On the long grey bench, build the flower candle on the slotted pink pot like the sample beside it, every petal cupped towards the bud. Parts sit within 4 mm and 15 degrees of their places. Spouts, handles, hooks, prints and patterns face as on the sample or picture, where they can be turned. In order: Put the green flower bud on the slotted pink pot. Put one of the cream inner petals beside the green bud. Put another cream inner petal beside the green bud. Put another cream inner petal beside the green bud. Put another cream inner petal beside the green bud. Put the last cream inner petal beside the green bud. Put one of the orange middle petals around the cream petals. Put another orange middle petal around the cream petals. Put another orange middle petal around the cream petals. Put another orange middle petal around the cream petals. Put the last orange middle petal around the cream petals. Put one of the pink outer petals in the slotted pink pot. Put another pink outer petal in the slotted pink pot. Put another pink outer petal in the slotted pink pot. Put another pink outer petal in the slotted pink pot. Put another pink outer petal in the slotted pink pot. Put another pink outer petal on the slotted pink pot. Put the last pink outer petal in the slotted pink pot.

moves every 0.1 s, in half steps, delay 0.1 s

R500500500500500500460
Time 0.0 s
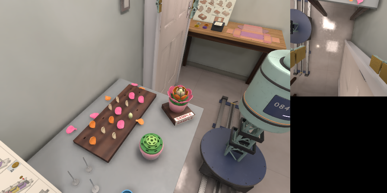C543 R544569492500600500412500547176e618405445

R494500487500502500460
R485500469500504500460
R474500444500506500460
R463500424500508500460
R454500403500510500460
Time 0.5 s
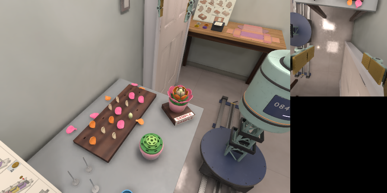C543 R541569484500600500413500550132e617405442

R445500387500512500460
R441502378498512501460
R440502374497512503460
R440504374496512501460
R440504374496512501460
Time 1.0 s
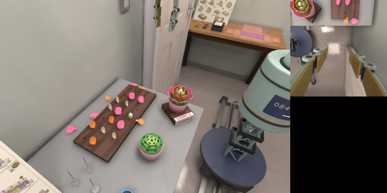C543 R526569453501600502419499559060e610405428

R438506375496512501500
R438504372495510504500
R438506372495510504500
R440508374494510502500
R440510374494510502500
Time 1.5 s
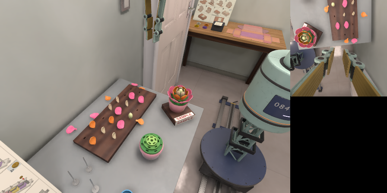C543 R511570420501600502426499567027e600408412

R440510374494510502500
R440512374497508503500
R438514375497508503500
R444516385
R453514402494504502500
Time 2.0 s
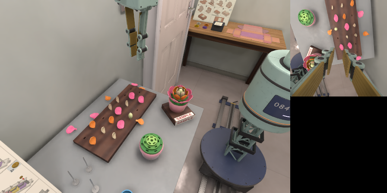C543 R495573387501600502432499573027e589416396

R464514428
R477510454
R488506476
R495502494
hold
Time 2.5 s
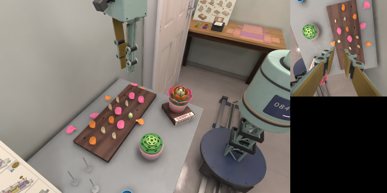C543 R489576373501600501433500574027e582422387

hold
hold
R500504500
R500510500e500510500
R500520500e502522499
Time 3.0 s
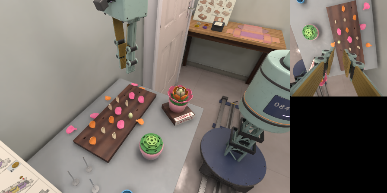C543 R488576373500600500433500574027e582421388

R500532500e502532499
R500540500e500538500
R500548500e497544500
R500554500e496546498
R500550500e497544500
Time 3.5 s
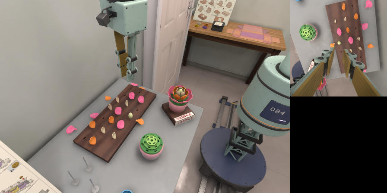C543 R488588373500600500433500574027e581432388

R500542500e500542500
R500540500e503542500
R500542500e502542499
R500542500e502542499
R500542500e502542499
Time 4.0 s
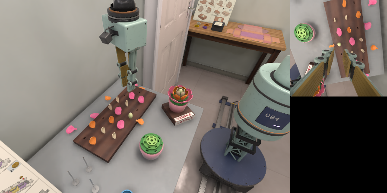C543 R488598373500600500433500574027e581442388

R500544500e500544500
R500544500e500542500
R500542500e500542500
R500540500e502540499
R500542500e500542500
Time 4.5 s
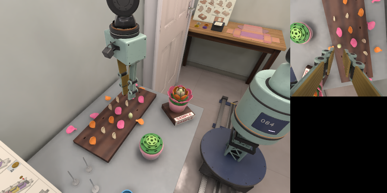C543 R488610373500600500433500574027e581453388

R500542500e500542500
R500542500e502542499
R500540500e503542500
R500542500e502544499
R500546500e500544500
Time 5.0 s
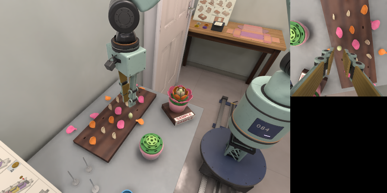C543 R488622373500600500433500574027e582466388

R500544500e500542500
R500540500e502540499
R500536500e503540500
R500528500e506536501
R500516500e506524501
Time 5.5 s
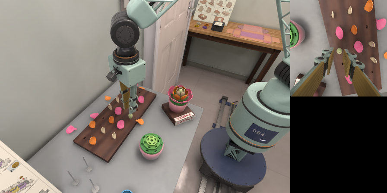C543 R488632373500600500433500574027e582477388

R500506500
hold
hold
hold
hold
R501506504
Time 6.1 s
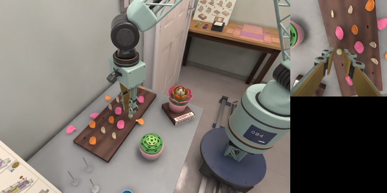C543 R488632373500600500433500574027e582478388

R502514509
R502530509
R502542506
R500546503501500502500
R501542502
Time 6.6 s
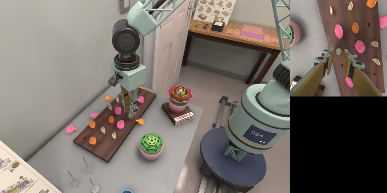C543 R489638374500600500433500574027e580480388

R500528500
R500518500
hold
R500504500
hold
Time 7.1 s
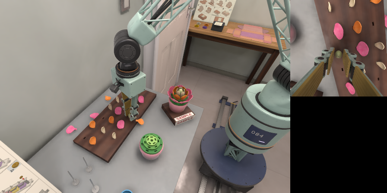C543 R489645374500600500433500574027e577482388

R500502500500500500493
hold
R500500500
hold
hold
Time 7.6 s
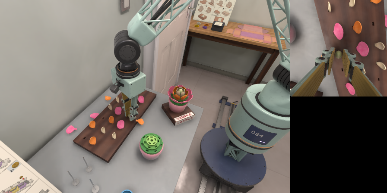C543 R489645374500600500433500574020e577483388

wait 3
R500486500
R500474500500502500500
R503462495500508500500
R509462485500518500500
R523460462500526500500
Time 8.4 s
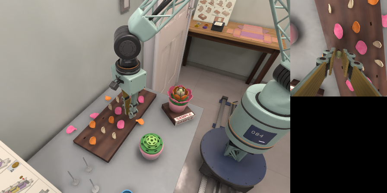C543 R489639374499600500436499576020e581479387

R537462438500532500500
R549464415500538500500
R556460404500540500500
R559460399499540498500
R559460402499540498500
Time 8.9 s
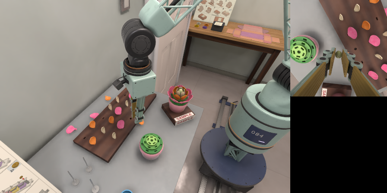C543 R499630357498600501460499592020e591473380

R552466413497538497500
R546472423497534497500
R531486446497530497500
R520496468497526497500
R508510488496516498500
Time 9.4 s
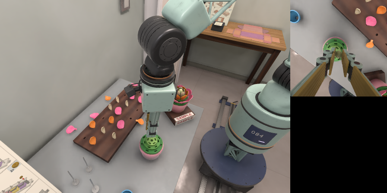C543 R512622336498600502492498600020e602468371

R502518496
hold
R498504501
hold
R500500500500500500500
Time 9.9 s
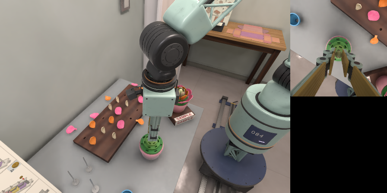C543 R513624335499600500499500600020e601469370

hold
hold
R499508498502500499500
R499514498503500497500
R497516500503500497500
R498512501
